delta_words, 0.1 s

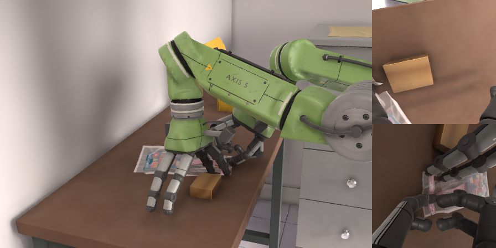R 73 379 782, -54 84 -1, -84 -54 7, 0, tips 0 0 146, 18 11 108, -18 11 109, -18 -11 108. L 0 387 656, 3 99 -13, -55 -10 -83, 126, tips 18 101 127, 18 -102 128, -18 -101 129, -18 100 130. Base. Camera 1175, -1 35 94, 100 3 0

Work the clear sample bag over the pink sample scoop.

R near 1t500500500i500501501m500500500r500500500 L up 1 near 1 tipnear 1t500501499i500500500m500500499r500502498 B500500500
